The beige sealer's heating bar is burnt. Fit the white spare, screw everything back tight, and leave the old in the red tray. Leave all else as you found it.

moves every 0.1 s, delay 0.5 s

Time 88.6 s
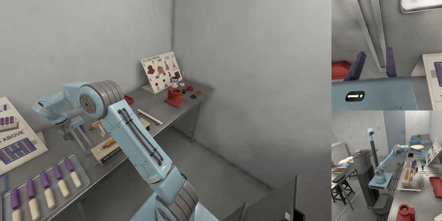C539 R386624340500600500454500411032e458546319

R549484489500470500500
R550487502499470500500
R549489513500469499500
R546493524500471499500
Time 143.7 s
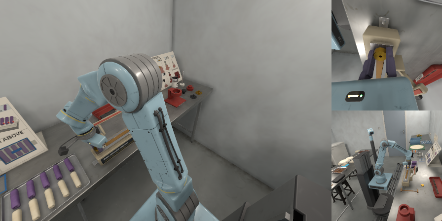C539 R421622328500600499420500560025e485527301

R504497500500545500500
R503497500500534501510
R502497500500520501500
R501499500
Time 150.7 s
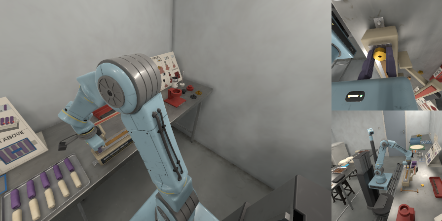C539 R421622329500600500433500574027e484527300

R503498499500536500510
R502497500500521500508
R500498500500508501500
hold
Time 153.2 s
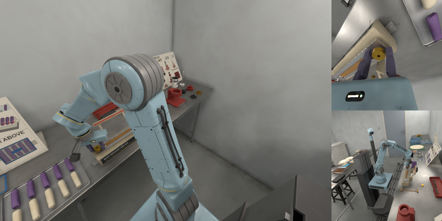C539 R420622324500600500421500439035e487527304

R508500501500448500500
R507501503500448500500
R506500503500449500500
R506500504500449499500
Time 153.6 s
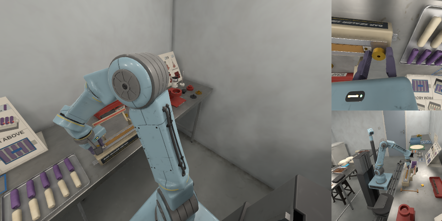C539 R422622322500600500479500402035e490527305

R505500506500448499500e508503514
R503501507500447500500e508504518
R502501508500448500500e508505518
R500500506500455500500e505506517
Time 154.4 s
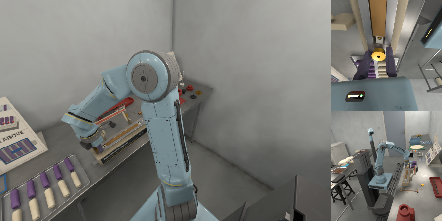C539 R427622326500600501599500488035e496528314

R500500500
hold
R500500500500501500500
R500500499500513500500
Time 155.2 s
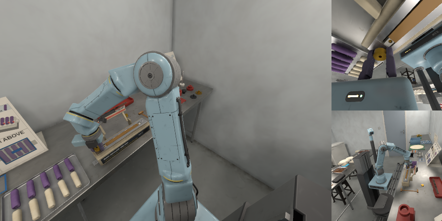C539 R426622327500600500598500521026e497530319

R497499495501554500500
R496499495500553500500
R495499496500553501500
R495499497501553501500
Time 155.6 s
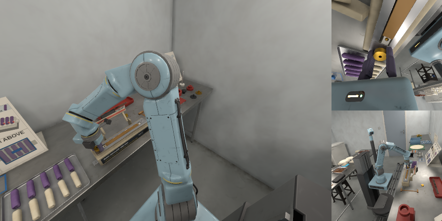C539 R426622325500600500594500465026e495528313

R494499498501554501500
R494499500500553500500
R494499501500553500500
R494498502500553500500
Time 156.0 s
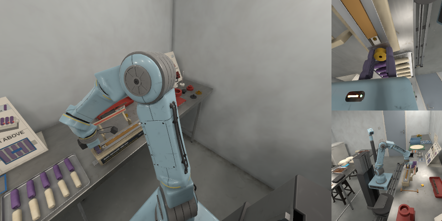C539 R425622323500600500550500413025e492527307

R495498503500553500500
R495498504500553501500
R496498505500554501500
R497498506500553500500e497500499
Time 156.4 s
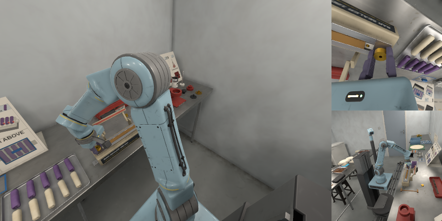C539 R422622323500600500472500404025e488527304

R498498506500554500500e498500499
R500498507500555500500
R501498507500554501500
R502498506500554501500
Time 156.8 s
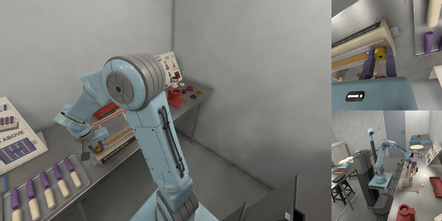C539 R420622325500600499408500462025e486527302

R503498506500554500500
R504498505500554500500
R505498504500554501500
R506498503500553501500
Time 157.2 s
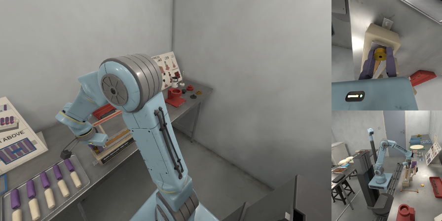C539 R420623327500600499409500541025e484527301

R506498502500552500500
R506498501500546500500
R504498500500536500510
R503498500500521500500
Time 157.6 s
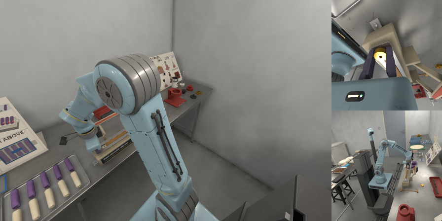C539 R422623329500600500458500591025e484527299

R502498500500508500500
hold
R500500500
hold
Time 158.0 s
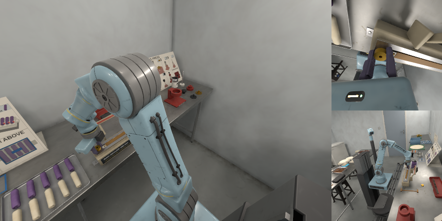C539 R424623329500600500533500594026e484526296

hold
R499500502500485500500
R497500504500468500500
R494501503500456500500
R493501501500450500500e499502510
R492500499500447500500e500502510
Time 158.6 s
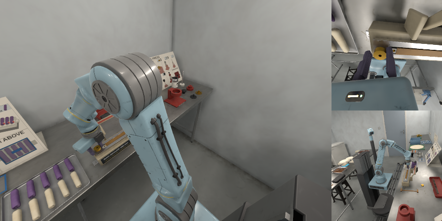C539 R424622329500600500539500592035e485526295

R493500497500446500500e500502508
R493500494500445500500
R495500494501446500500
R496500494501444500500
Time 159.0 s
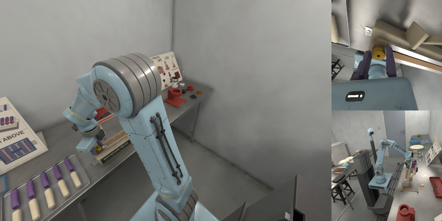C539 R423622330500600500491500600035e484527298

R497500492500444499500
R499500492500445499500
R501500492500446500500
R503500493500446500500e506499505
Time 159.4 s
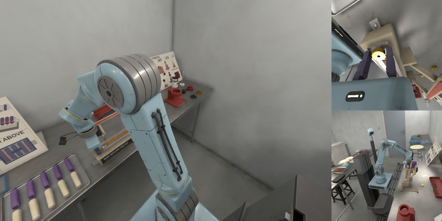C539 R420622328500600500416500554035e484527301

R504501493501447500500e507499506
R504501494501448500500e507499504
R506500495500447499500
R507500496500447499500
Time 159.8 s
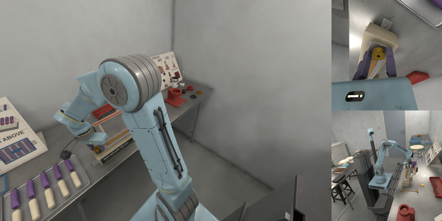C539 R419622325500600500401500484035e485527302

R507500498500448500500
R507500499500448500500
R508500501500449499500
R508500502500449499500
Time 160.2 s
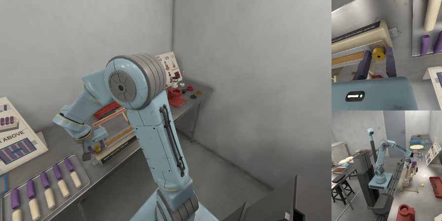C539 R421622322500600500451500413035e488527305

R507500504500449500500e509501510
R505501505500448500500
R505501506500448500500
R504500506499448500500
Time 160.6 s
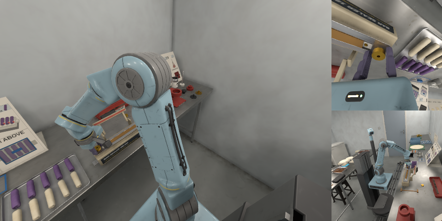C539 R424622322500600500527500404035e491527306

R503500507499448499500
R499500507500454499500
R497500504500465500465
R497500502500481500500
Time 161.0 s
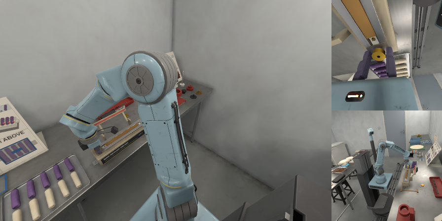C539 R426622324500600501582500442035e495527310

R499500501500493500500
hold
R500500500
Re501502504
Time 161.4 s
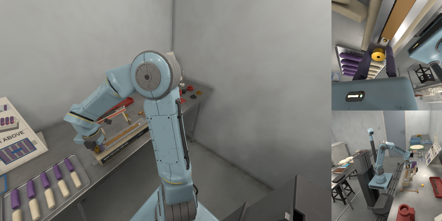C539 R427622326500600500599500514035e496529317

R500500500500501500500
R500500499500513500500
R500500497500528500500
R500500495500541501500
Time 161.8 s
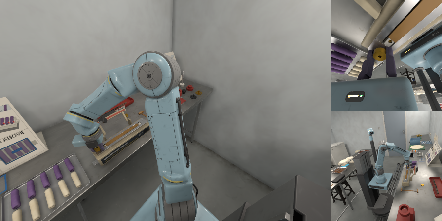C539 R426622327500600500598500521027e496530318

R499500495500549501500
R498500495500552500500
R497500495501553500500
R496500496501554500500
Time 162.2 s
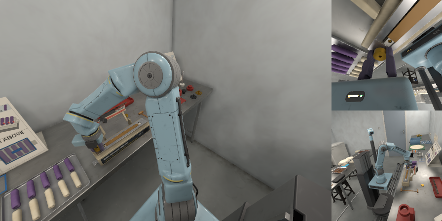C539 R426622326500600500600500501026e496529317

R495499497500553501500
R495499498500553501500
R494499499501553500500
R494499500501553500500
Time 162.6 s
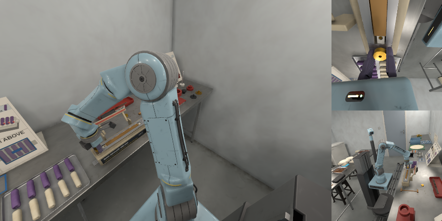C539 R426622324500600500573500432026e493527309

R494499502500554500500
R495499503500554500500
R495499504500554500500
R496499504500553500500
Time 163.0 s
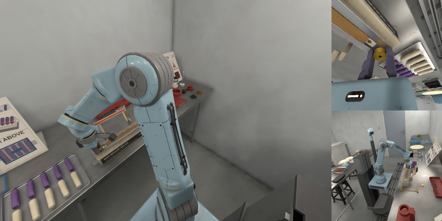C539 R423622323500600500502500400026e490527305

R497498505500552500500
R498498506500553500500
R499498506500554501500e498500499
R500498506500555501500e499500498
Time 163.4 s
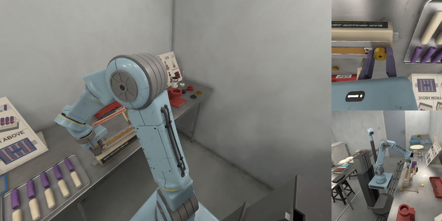C539 R421623324500600500437500423026e487527303

R502498506500555500500e499500496
R503498506500555500500
R504498505500554500500
R505498504500554501500
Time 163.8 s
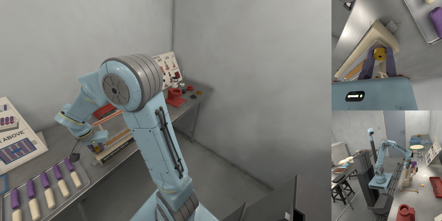C539 R420623326500600500400500501026e485527302

R505498503500554501500
R506498502500553500500
R506498501500553500500
R505498500500546500500
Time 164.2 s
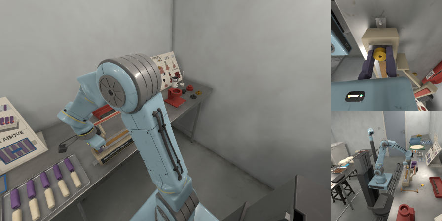C539 R421623329500600500432500574026e484527300

R504498499500535500510
R502498500500521501508
R501499499499509500500
hold
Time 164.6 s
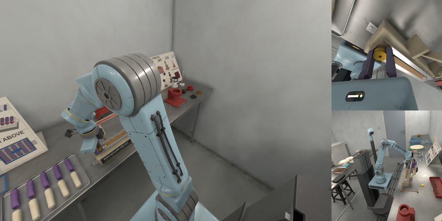C539 R423623329500600500495500600026e484526297

hold
hold
hold
R499500502500484500500
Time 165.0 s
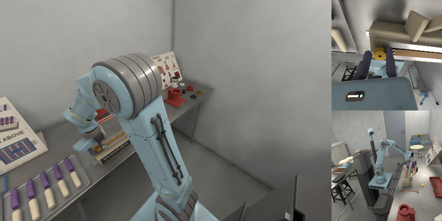C539 R424622329499600500539500592035e485526296

R497500504500467500500
R495500503501456500500
R493500500501450500500
R492500499500448500500
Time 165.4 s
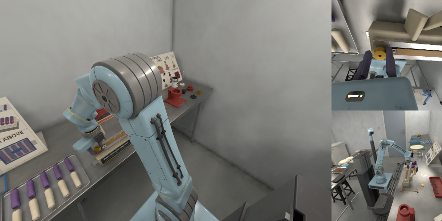C539 R424622329500600500537500593035e485526296

R492501498500447500500e499502510
R494501496500446499500e500502510
R495500494500445499500
R496500492500444500500
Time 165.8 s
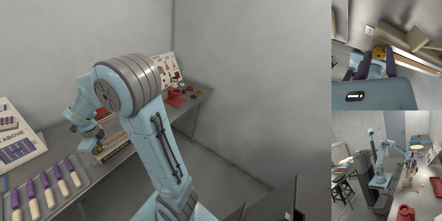C539 R422622330500600500480500598035e484526298

R497500492500443500500
R499500492500444500500
R500500492500446500500
R502500493501447500500
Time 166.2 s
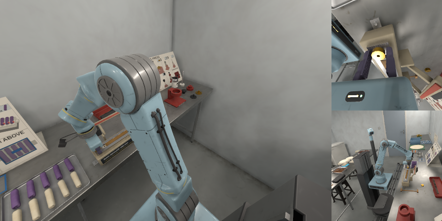C539 R420622328500600500416500554035e484527301

R504501493501447499500
R505501494500447499500e507499506
R506500495500447500500e509499506
R507500497500447500500
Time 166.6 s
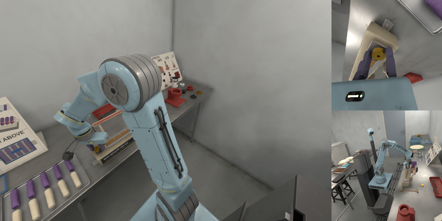C539 R419622325500600499404500474035e485527303

R508500497500447500500
R508500499500448499500
R508500501500449499500
R507500502500450500500
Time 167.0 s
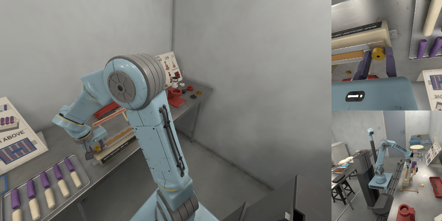C539 R421622322500600500451500413035e488527304

R506500504500449500500e509501510
R506500505500448500500
R505501506500448499500
R504501506500447499500
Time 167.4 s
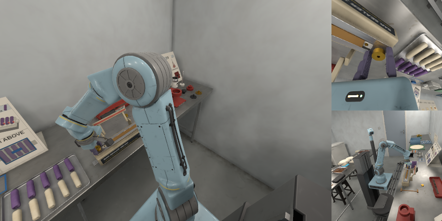C539 R424622322501600500527500404035e491527306

R502501507499446500500
R500500506499456500500
R497500504500467500465e503507518
R497500503500480500500
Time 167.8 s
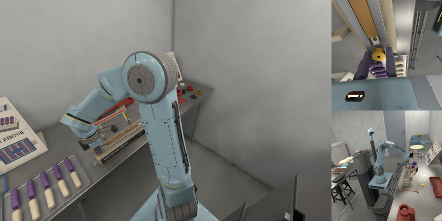C539 R427622324500600501586500449035e494527310

R499500502
hold
hold
R500500500
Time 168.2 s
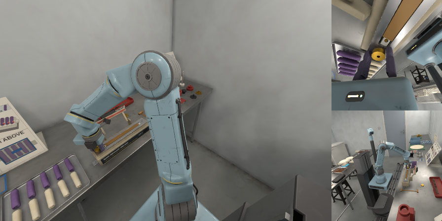C539 R427622326500600500599500514034e497530318

hold
R500500499500512500500
R500500497500528500500
R500500495500541500500
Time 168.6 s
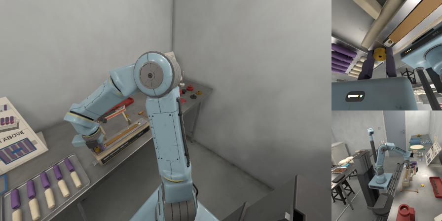C539 R426622327500600500598500520026e497530319

R499500495500550500500
R498500495501553500500
R497500495501553500500
R496499496500553500500
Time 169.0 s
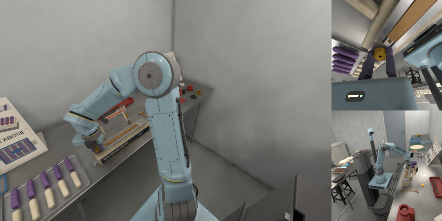C539 R426622326500600500600500501026e496529317

R495499497500554501500
R495499498500554501500
R494499499500554500500
R494499500500553500500
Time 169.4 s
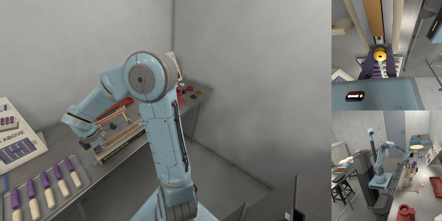C539 R425622324500600500566500425026e493527309

R494499501500553500500
R494499502500554500500
R494499503500554500500
R495499504500554500500
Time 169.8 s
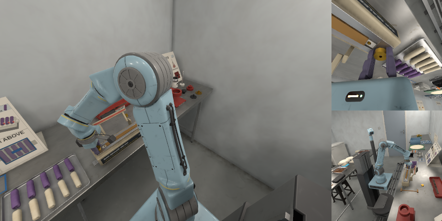C539 R423623323500600500502500400025e490527305

R496498505500554501500
R497498506500554501500
R498498506500553500500e498501499
R500498507500555500500e499500499
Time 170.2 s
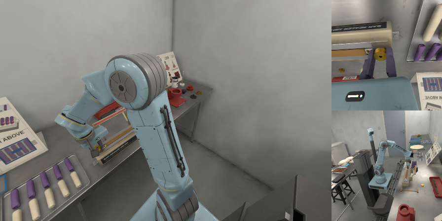C539 R421623324500600500423500436025e487527303

R501498507500554501500
R502498506500554501500
R503498506500554501500
R504498505500554501500
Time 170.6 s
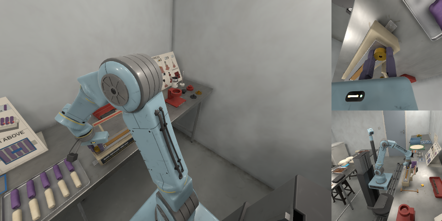C539 R420623326500600500401500512025e485527302

R505498504500554501500
R506498503500553501500
R506498502500553501500
R506498501500546501500
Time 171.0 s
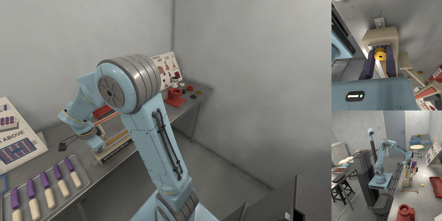C539 R421623328500600500432500573025e484527300

R505498500500536501510
R503498500500522501500
hold
hold
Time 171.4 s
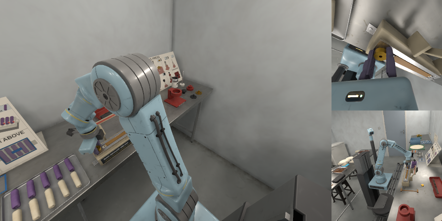C539 R423623329500600500505500600025e484526297

R500500500500500500500
hold
hold
R501495501
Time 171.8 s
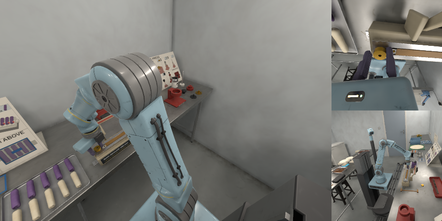C539 R424622329500600500539500592035e485526295

R502487503
R501473506500498500500
R501463510500494500505
R502464525500485500500
R502471541500477499500
R502478550500473499500
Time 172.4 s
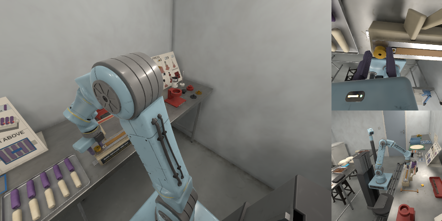C539 R425618330500600500539500592035e486525295

R503481551500471500500
R503484554500469500500
R502487554501469499500e491512533
R502490555501469499500
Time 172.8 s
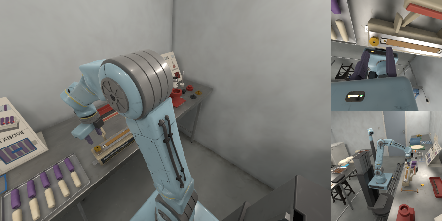C539 R425605340500600500520500598040e489525296

R503493556500468500500
R502499556500468500500
R502503557501468500500
R502511554501469500500
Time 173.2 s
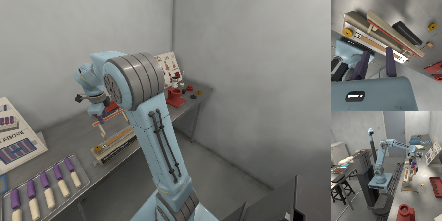C539 R426598363500600500475500597040e485529307

R502519550501471499500
R502533539501478499500
R500544527500484500500
R500549513500492500500
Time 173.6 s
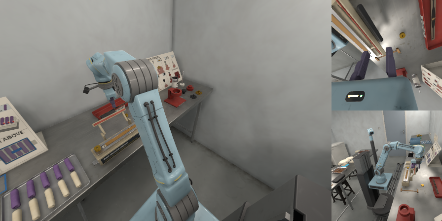C539 R427596387500600499434500575040e480537324

R500548504
R500537499
R500522500
R500509499
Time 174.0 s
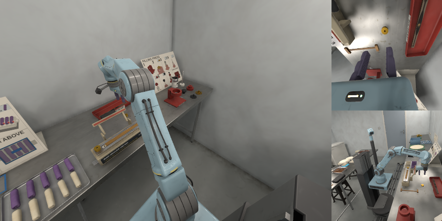C539 R428609404500600499413501548040e477548339

R500503499
R500500500
hold
hold
